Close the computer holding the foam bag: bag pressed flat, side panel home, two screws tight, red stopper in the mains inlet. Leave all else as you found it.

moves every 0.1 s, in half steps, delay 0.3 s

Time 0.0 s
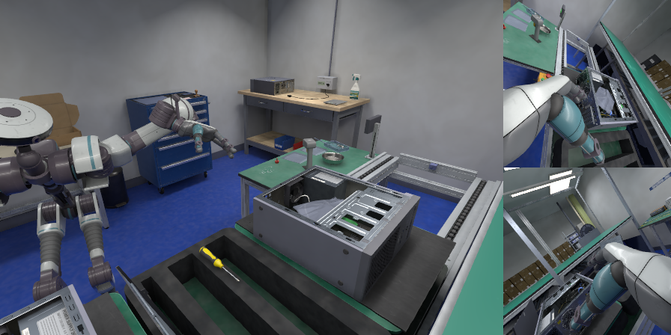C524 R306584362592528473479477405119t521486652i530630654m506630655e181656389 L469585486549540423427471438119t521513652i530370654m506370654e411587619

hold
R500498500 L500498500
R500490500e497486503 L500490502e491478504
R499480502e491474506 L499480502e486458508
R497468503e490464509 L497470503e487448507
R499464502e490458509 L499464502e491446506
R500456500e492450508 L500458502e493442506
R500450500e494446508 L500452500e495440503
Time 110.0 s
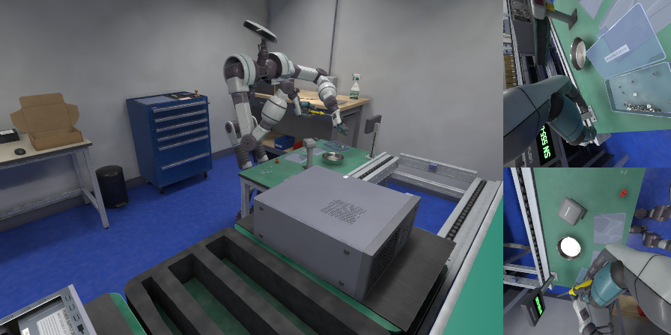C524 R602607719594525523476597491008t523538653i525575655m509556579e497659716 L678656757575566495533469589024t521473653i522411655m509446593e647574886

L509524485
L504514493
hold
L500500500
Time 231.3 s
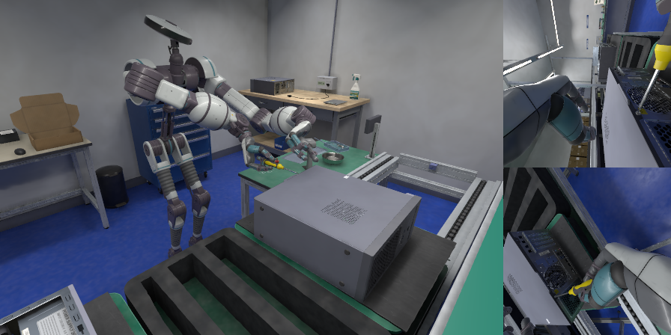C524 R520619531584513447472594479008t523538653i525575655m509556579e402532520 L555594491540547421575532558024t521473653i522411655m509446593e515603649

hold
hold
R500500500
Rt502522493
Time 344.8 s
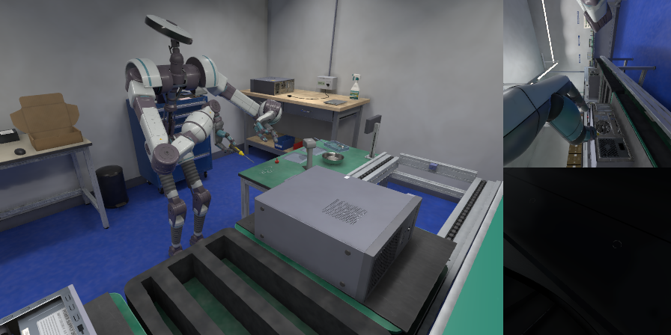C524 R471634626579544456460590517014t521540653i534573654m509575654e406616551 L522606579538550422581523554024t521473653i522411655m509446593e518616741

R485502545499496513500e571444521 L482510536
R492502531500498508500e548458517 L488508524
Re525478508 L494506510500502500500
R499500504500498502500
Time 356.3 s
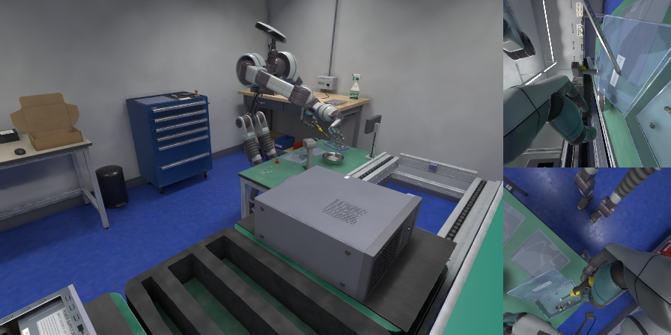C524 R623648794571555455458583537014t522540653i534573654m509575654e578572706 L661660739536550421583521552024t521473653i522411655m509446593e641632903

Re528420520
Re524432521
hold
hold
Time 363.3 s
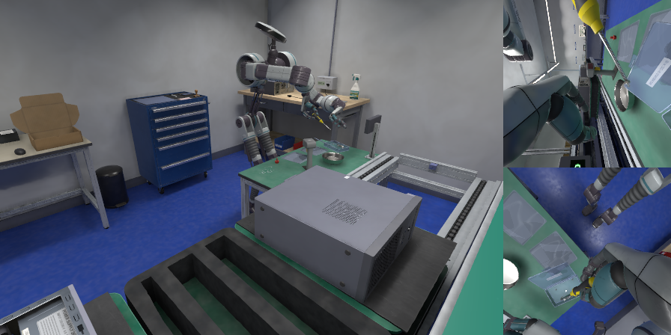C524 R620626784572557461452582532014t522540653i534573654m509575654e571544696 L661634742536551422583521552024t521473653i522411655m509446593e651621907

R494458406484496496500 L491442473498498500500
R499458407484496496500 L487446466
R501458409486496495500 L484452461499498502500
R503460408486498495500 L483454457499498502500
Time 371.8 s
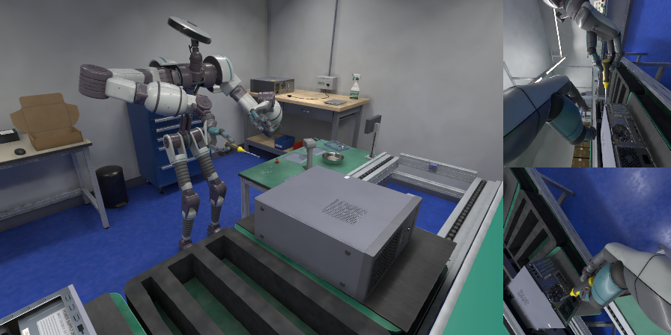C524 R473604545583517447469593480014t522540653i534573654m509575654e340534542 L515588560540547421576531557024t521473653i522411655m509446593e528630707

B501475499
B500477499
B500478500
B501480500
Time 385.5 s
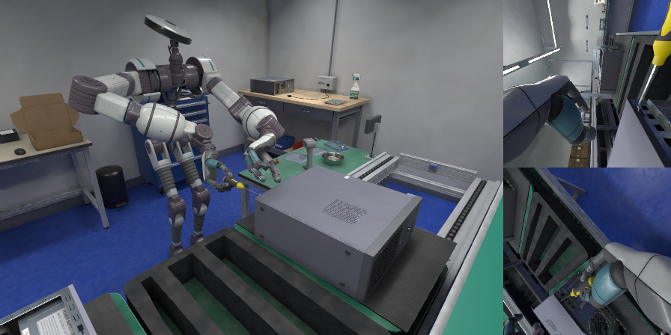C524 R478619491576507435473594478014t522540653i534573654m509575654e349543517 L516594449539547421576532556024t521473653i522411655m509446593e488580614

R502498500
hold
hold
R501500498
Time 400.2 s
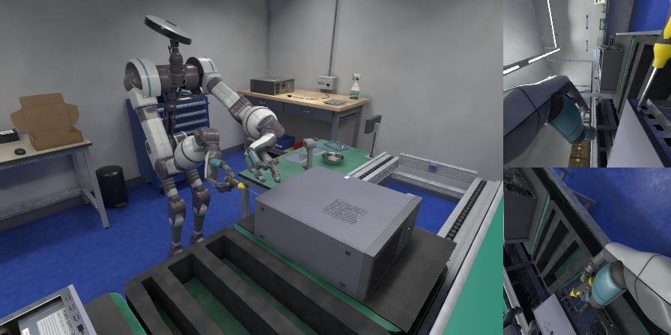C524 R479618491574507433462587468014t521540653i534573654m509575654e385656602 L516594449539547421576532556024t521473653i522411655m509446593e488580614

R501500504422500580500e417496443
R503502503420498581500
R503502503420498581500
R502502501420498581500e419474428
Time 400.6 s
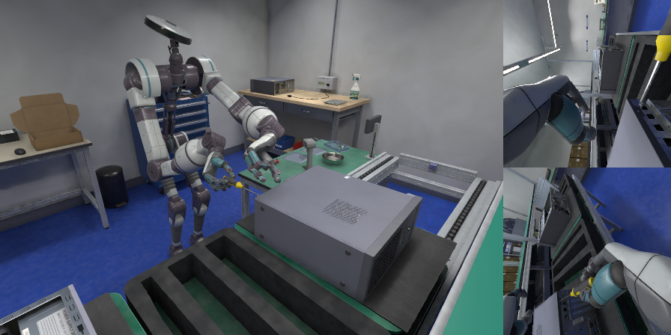C524 R478618492570511430432542439014t521540653i534573654m509575654e371656593 L516594449539547421576532556024t521473653i522411655m509446593e488580614

R502504501420498581500
R500504500419498579500e416454416
R500504500420498581500
R500502498420498581500e418436414
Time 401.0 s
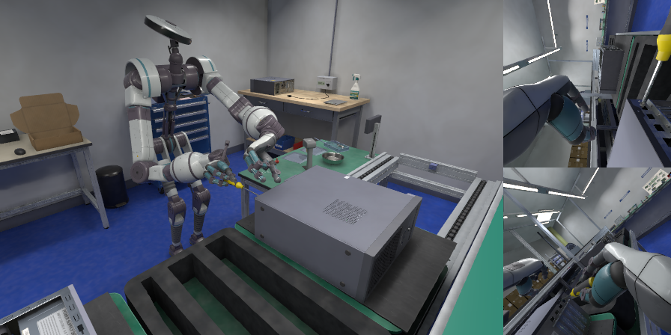C524 R479619493564509424432461438014t521540653i534573654m509575654e355651579 L516594449539547421576532556024t521473653i522411655m509446593e488580614

R500506498422496580500
R497502497422496580500e420418415
R498504499422498582500
R497502497420498583500e424402421
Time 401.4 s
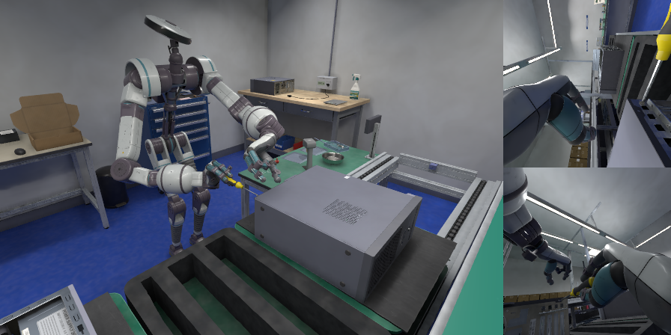C524 R479619493561501421473406478014t521540653i534573654m509575654e339639562 L516594449539547421576532556024t521473653i522411655m509446593e488580614

R497502497421496585500
R495500495423496584500
R495498497422498582500e440394443
R495498497422498582500
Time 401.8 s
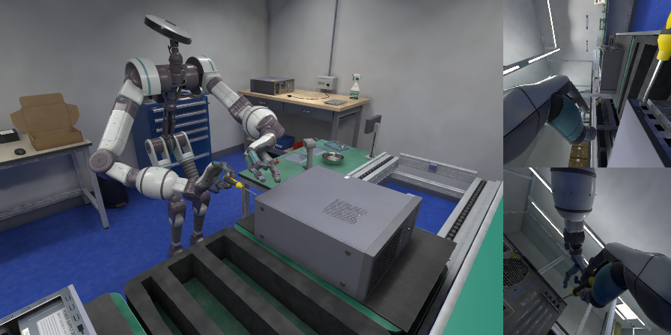C524 R478620493563493423531411534014t521540653i534573654m509575654e324621546 L516594449539547421576532557024t521473653i522411655m509446593e488580614

R497496495423498584500
R497498497425498585500
R497496497423498584500
R498494499423500584500e502434468
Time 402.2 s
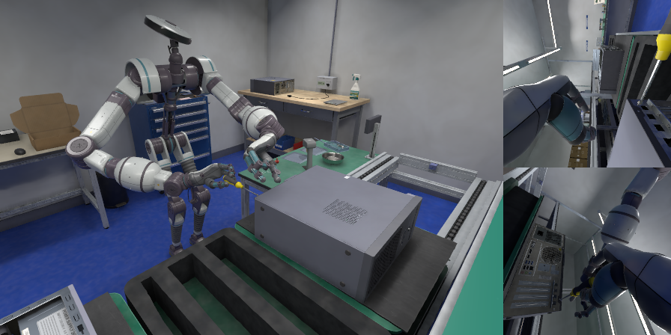C524 R478620492568489428568473569014t521540653i534573654m509575654e314603537 L516594449539547421576532556024t521473653i522411655m509446593e488580614

R500494498424500584500e521442468
R502494501426500583500
R502494500424502582500
R502496501424502582500
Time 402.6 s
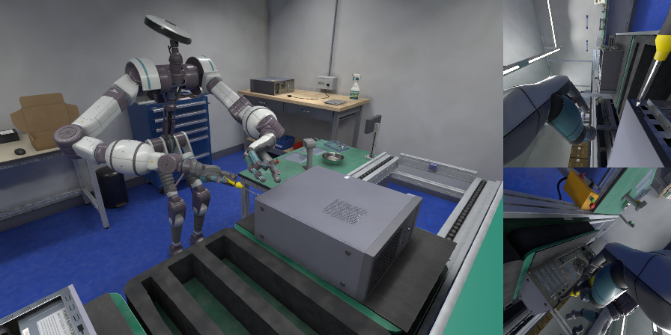C524 R477620492575492434559554560014t521540653i534573654m509575654e313590531 L516594449539547421576532556024t521473653i522411655m509446593e488580614

R505496503424502582500
R507494502422504582500
R507496504428504574500
R507496502460504543500
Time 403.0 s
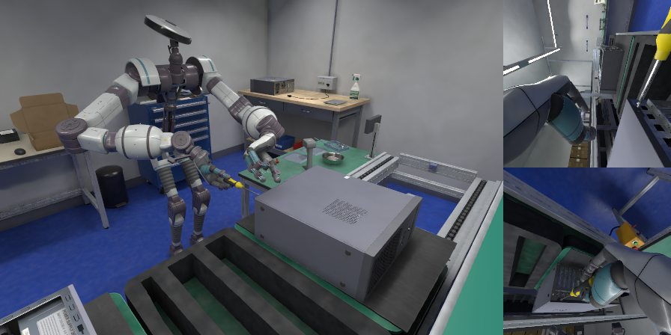C524 R477619492577500437512598514014t521540653i534573654m509575654e326583525 L516594449539547421576532557024t521473653i522411655m509446593e488580614

R506500499492504508500
R503502497505504495500
hold
hold
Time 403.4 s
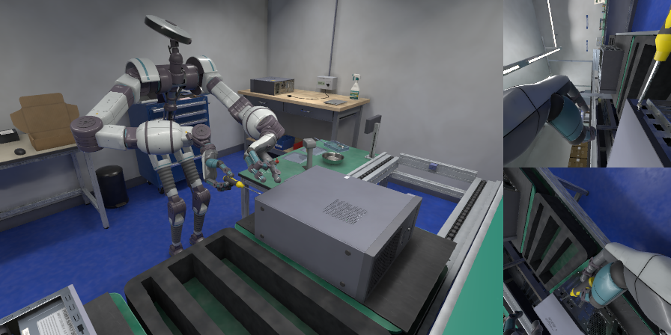C524 R478619492576506435471592475014t521540653i534573654m509575654e338582523 L517594449539547421576532557024t521473653i522411655m509446593e488580614

R502500501502500500500
hold
hold
hold
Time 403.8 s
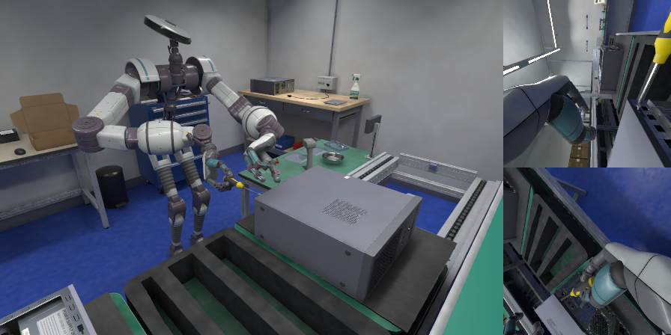C524 R478619492575506434473594478014t521540653i534573654m509575654e339583523 L516594449539547421576532556024t521473653i522411655m509446593e488580614

R505510505492504502500
R511518510483508504500
R518526514476512504500
R519526511474516505500
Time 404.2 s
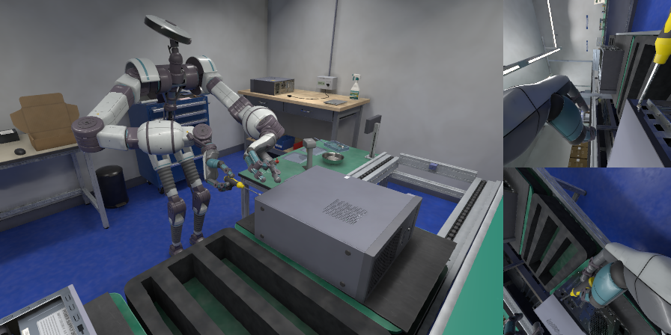C524 R478619492574505433473593477014t521540653i534573654m509575654e340583523 L516594449539547421576532556024t521473653i522411655m509446593e488580614

R519528510476516504500
R515520509480512503500
R508510506493508496500
R503502505504504491500
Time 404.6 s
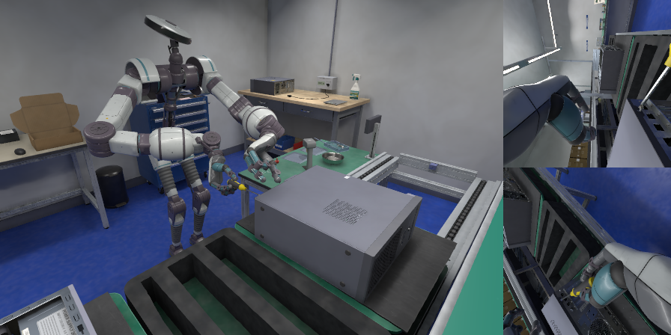C524 R482624494568496426466587464014t521540653i534573654m509575654e350590525 L516594449539547421576532557024t521473653i522411655m509446593e488580614

R500498502506502492500
hold
hold
hold
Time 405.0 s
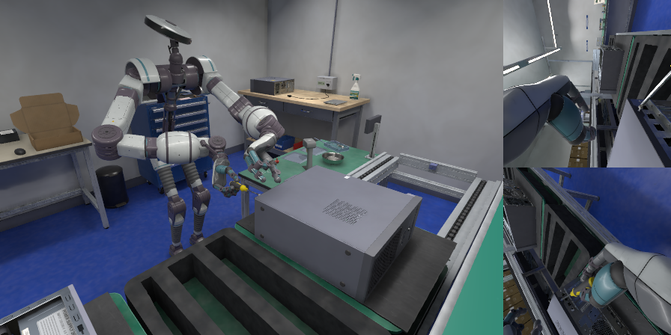C524 R483625495565492424468588464014t521540653i534573654m509575654e353592526 L516594449539547421576532556024t521473653i522411655m509446593e488580614

Rm500492497
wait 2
R502498500
hold
R502498500
hold
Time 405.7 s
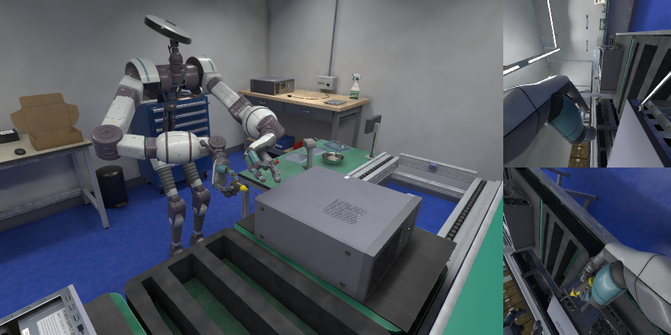C524 R483625495565492424468588464014t521540653i534573654m509575654e353592526 L516594449539547421576532556024t521473653i522411655m509446593e488580614

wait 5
R498498499
hold
hold
hold
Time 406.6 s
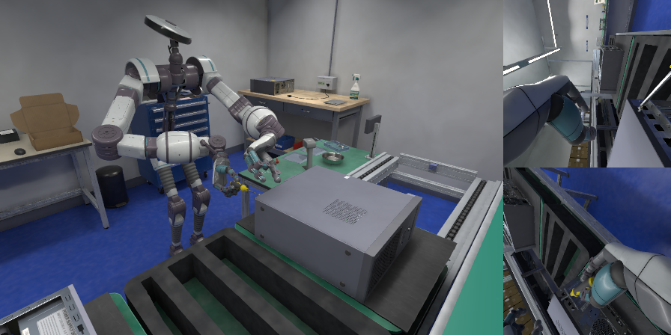C524 R483625495565492424468588464014t521540653i534573654m509575654e353592526 L516594449539547421576532556024t521473653i522411655m509446593e488580614

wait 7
R501500498
hold
R501500498
R501500498
R501500498
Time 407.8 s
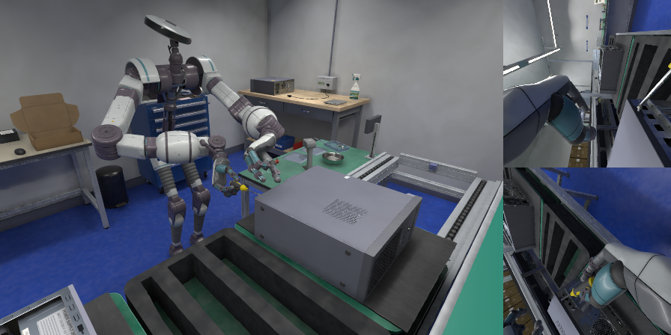C524 R483625494565492424468588464014t521540653i534573654m509575654e353592526 L516594449539547421576532556024t521473653i522411655m509446593e488580614

R502500500
R502500500
hold
hold
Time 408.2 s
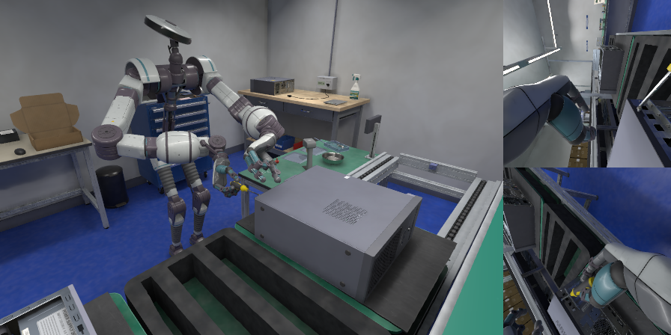C524 R484625494565492424468588464014t521540653i534573654m509575654e353592526 L516594449539547421576532556024t521473653i522411655m509446593e488580614

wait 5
R502500500
R501500498500498500500
R497494495503494503500e490484492
R490486492506492507500
R487480489510490508500
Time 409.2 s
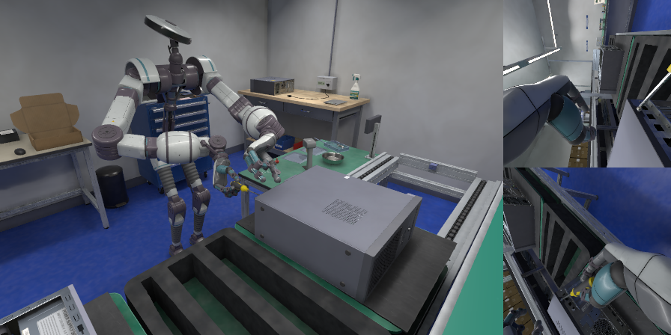C524 R484625494565492424469588464014t521540653i534573654m508575654e354592526 L516594449539547421576532556024t521473653i522411655m509446593e488580614

R486476487511488510500
R486476485511486510500
R488478487508488508500
R491484490506492507500
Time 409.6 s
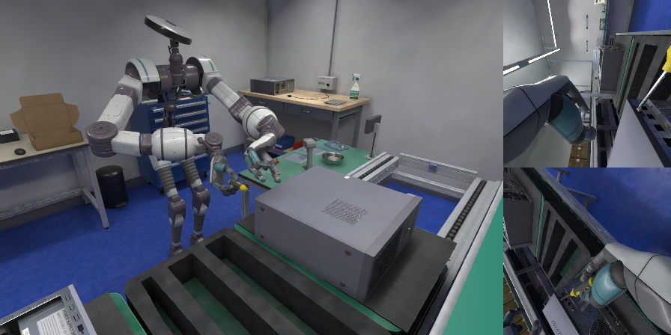C524 R481622492570501429466588467014t521540653i534573654m508575654e348586524 L516594449539547421576532556024t521473653i522411655m509446593e488580614

R496490493505494505500
hold
hold
hold
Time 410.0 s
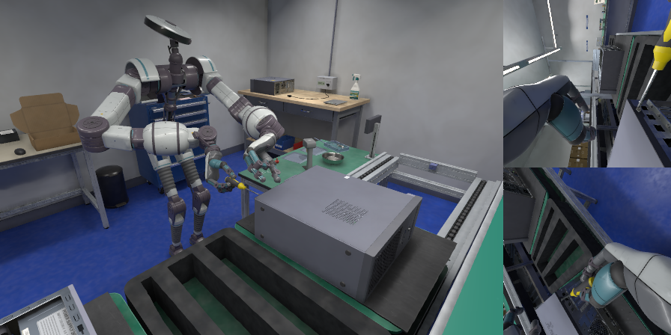C524 R480619490574508434464588470014t521540653i534573654m508575654e343582522 L516594449539547421576532556024t521473653i522411655m509446593e488580614

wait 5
R502502500
hold
hold
R503500497
hold
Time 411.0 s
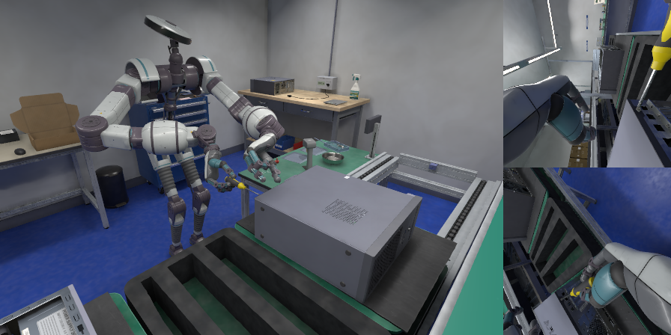C524 R480619490575508434464588470014t521540653i534573654m508575654e343582522 L516594449539547421576532556024t521473653i522411655m509446593e488580614

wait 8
R505500497505500495500
R505502497533500467500
R502502493562500436500
R498502490577498420500
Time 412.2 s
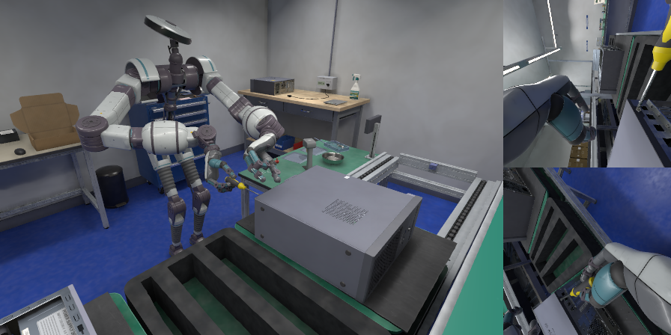C524 R480619490575508434464588470014t521540653i534573654m508575654e343582523 L516594449539547421576532556024t521473653i522411655m509446593e488580614

R500502492580496417500
R500502494580496417500
R501502496580496417500
R500502494577496420500
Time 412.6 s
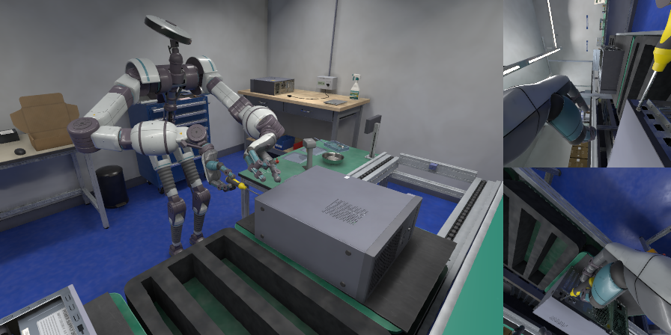C524 R480619490576502435508599512014t521540653i533573654m508575654e327586526 L516594449539547421576532556024t521473653i522411655m509446593e488580614

R501502496571498424500
R500502494567500425500e486490502
R503504495568498427500e503492495
R503502495569498424500
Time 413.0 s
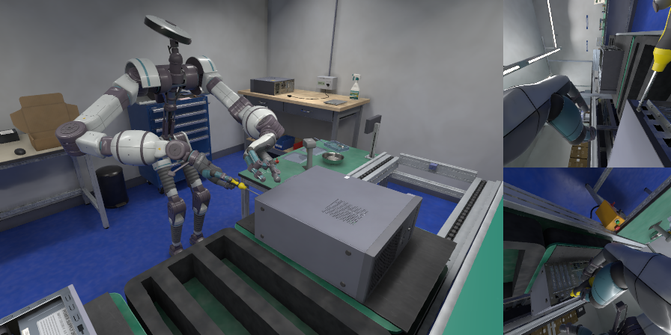C524 R480619490575495435556558560014t521540653i533573654m508575654e315591531 L516594449539547421576532556024t521473653i522411655m509446593e488580614

R506504499575498421500e530552513
R506502499577500416500
R505500497577500414500e552588534
R505504497577502416500
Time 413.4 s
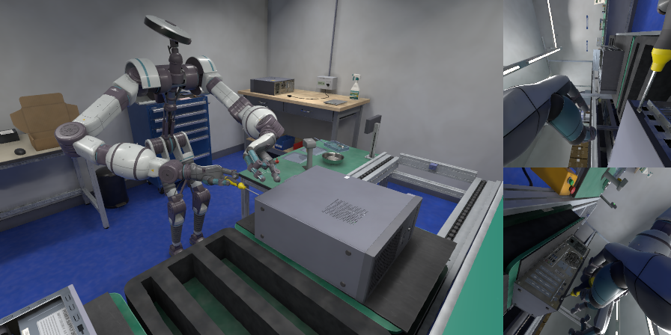C524 R480620490570491429568477570014t521539653i533573654m508575654e317595532 L516594449539547421576532557024t521473653i522411655m509446593e488580614

R506500499579502415500e566600549
R506502499579502415500
R506500499579504415500e576596561
R503500497579504415500
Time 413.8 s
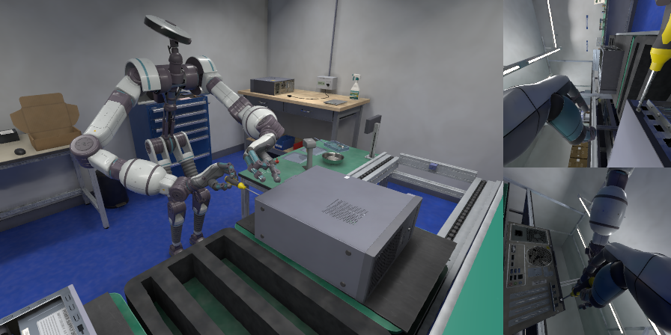C524 R480619490566493425539418542014t521539653i533573654m508575654e328614540 L516594449539547421576532556024t521473653i522411655m509446593e488580614

R503500497579504415500e578582569
R503500497580504417500
R505498497582504417500e574568572
R503500497582504417500
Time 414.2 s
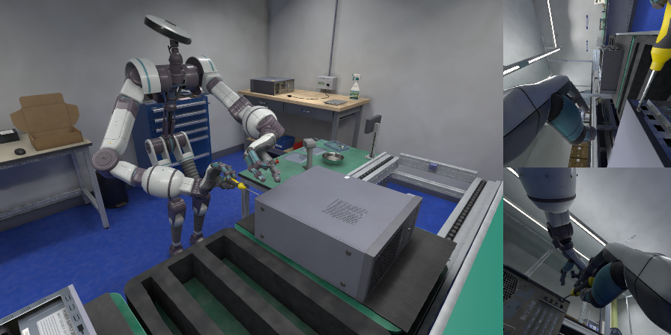C524 R480619490563499422482403486014t521539653i533573654m508575654e341632553 L516594449539547421576532556024t521473653i522411655m509446593e488580614

R503500497582504417500e574552572
R503500495582504419500
R503498495580504419500e571536566
R503502495582502419500
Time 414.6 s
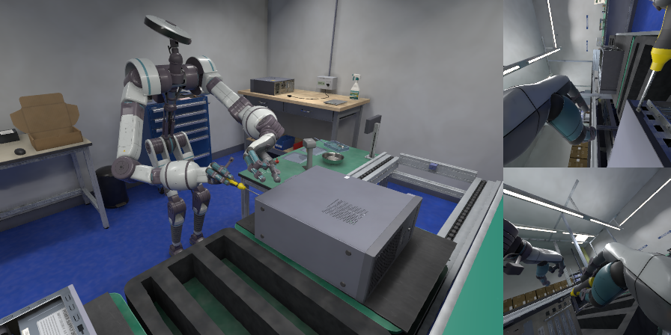C524 R481619490565507424436452441014t521539653i533573654m508575654e354644568 L516594449539547421576532556024t521473653i522411655m509446593e488580614

R503500495582502417500e567524561
R503500495571502430500
R503500495548502455500
R503502495530500472500
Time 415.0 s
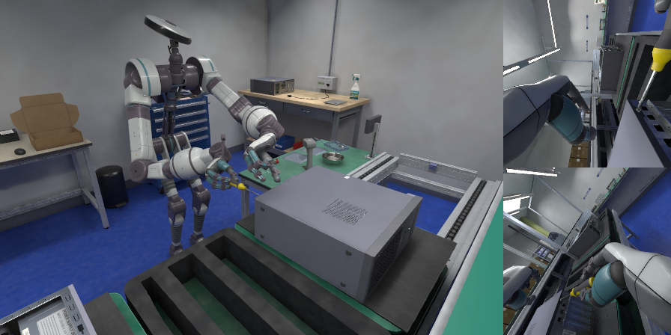C524 R481619490570511429431533436014t521539653i533573654m508575654e367651582 L516594449539547421576532556024t521473653i522411655m509446593e488580614

R503502495521500478500
R503502495522500480500
R503500497522500480500
R505498497520500480500e554506548
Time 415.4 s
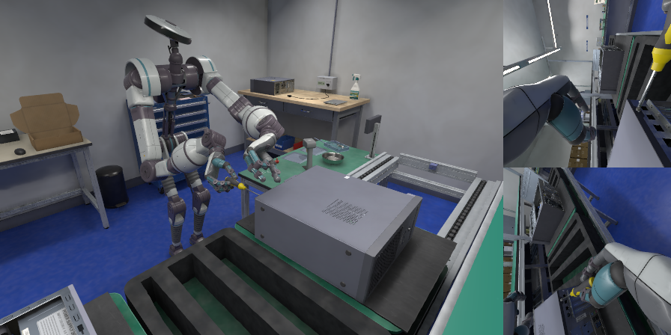C524 R480618490573509433449573455014t521540653i533573654m508575654e374653588 L516594449539547421576532556024t521473653i522411655m509446593e488580614

R505500497520500480500e594508591
R506502499516500483500e594502591
R506502499
hold
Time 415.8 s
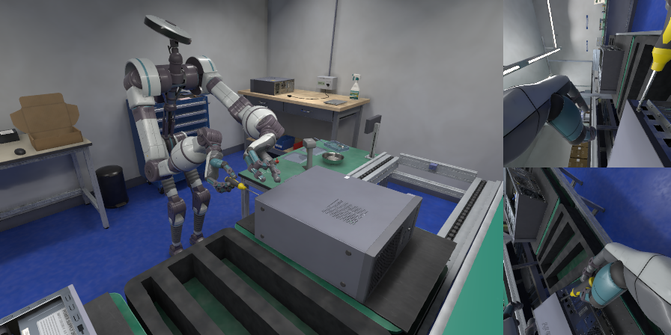C524 R480618490575508434459584465014t521540653i533573654m508575654e384655598 L516594449539547421576532556024t521473653i522411655m509446593e488580614

hold
hold
hold
hold
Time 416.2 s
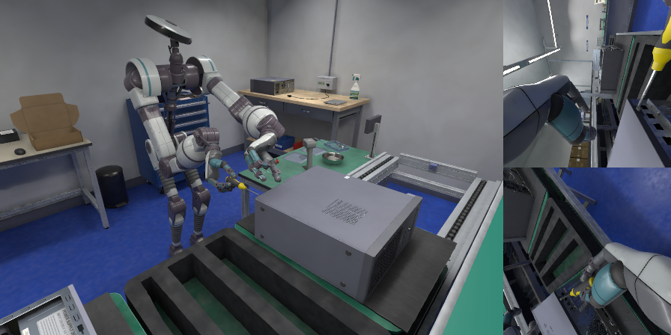C524 R480618490575508434464588469014t521540653i533573654m508575654e390654604 L516594449539547421576532556024t521473653i522411655m509446593e488580614

hold
hold
hold
R501500498
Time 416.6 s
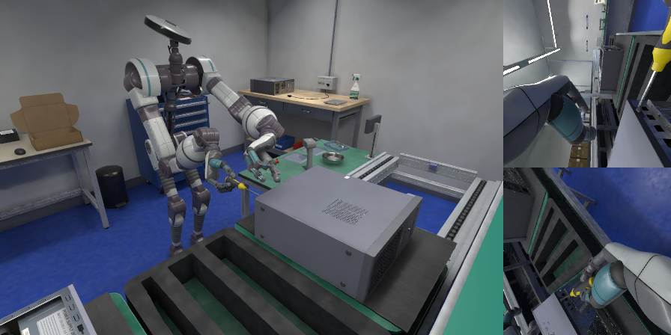C524 R480618490575508434464588469014t521540653i533573654m508575654e390654604 L516594449539547421576532556024t521473653i522411655m509446593e488580614

R500500500
R500500502
R499500502
R497498503
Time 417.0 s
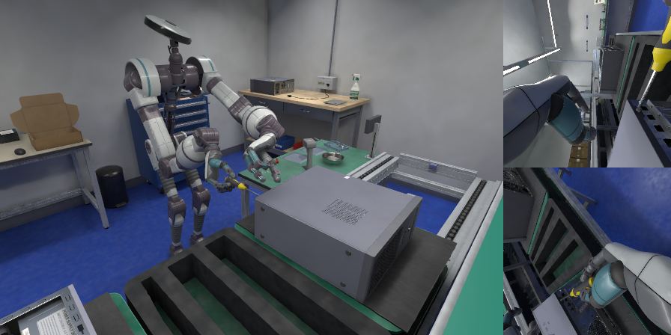C524 R480618490575508434464588469014t521540653i533573654m508575654e390655604 L516594449539547421576532556024t521473653i522411655m509446593e488580614

R497498503
R495500505
R495500505
R497500505
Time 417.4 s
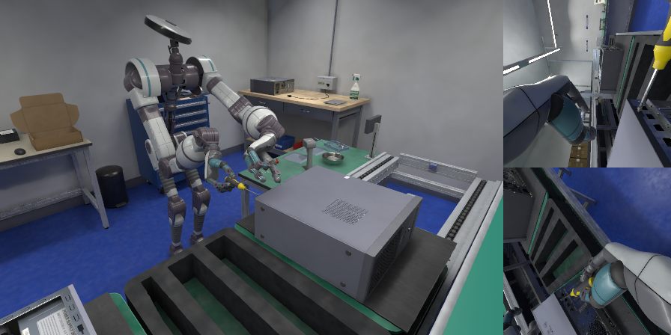C524 R480618490575508434464588469014t521539653i533573654m508575654e390655605 L516594449539547421576532556024t521473653i522411655m509446593e488580614

hold
hold
hold
hold
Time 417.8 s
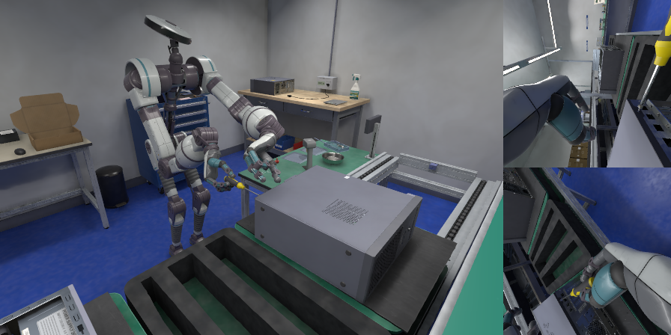C524 R479618491575508434464588469014t521539653i533573654m508575654e389655605 L516594449539547421576532556024t521473653i522411655m509446593e488580614

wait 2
R497500503
R493500506499500502500
R493498506482500519500e454506466
R497498503462500537500e431506448
R498502500454500547500
R502500501446500555500
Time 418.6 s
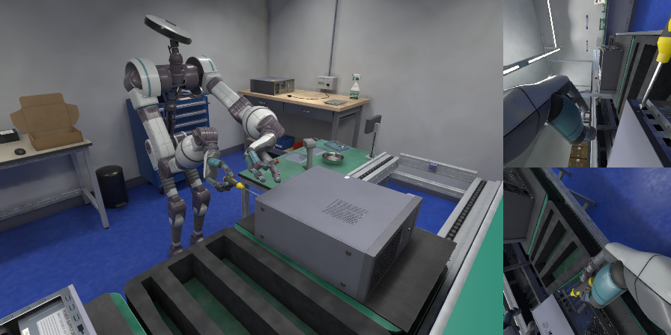C524 R478618492574509434459584465014t521539653i533573654m508575654e386656603 L516594449539547421576532556024t521473653i522411655m509446593e488580614

R503500503431500569500e429496450
R503502503420498581500
R500502502416498584500e422490448
R500504500416498584500
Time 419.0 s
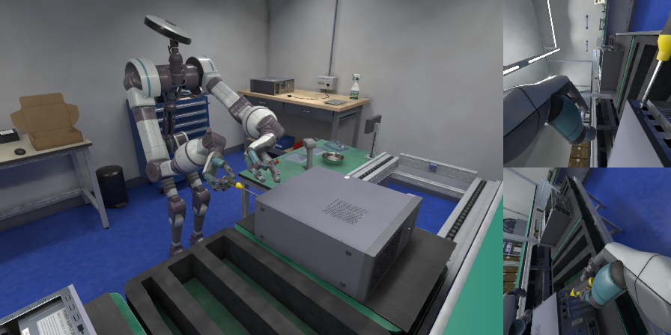C524 R478618492570512429432541439014t521539653i533573654m508575654e372656594 L516594449539547421576532556024t521473653i522411655m509446593e488580614

R500504502416498584500
R500504502416498584500e414460417
R500504500418498583500
R500504498418498583500e416436408
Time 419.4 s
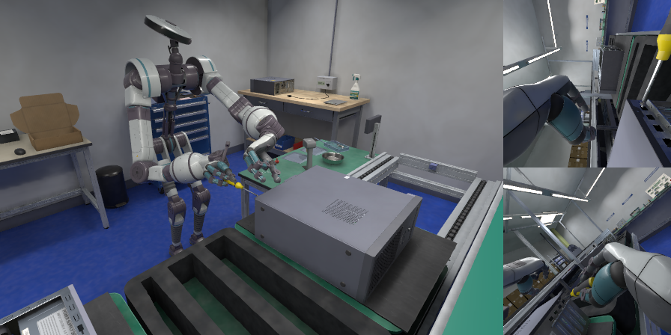C524 R478619493564509423433457440014t521539653i533573654m508575654e356652581 L516594449539547421576532556024t521473653i522411655m509446593e488580614

R499502496416498584500
R497504495417496586500
R497504495419496585500e415408412
R495500495419496585500
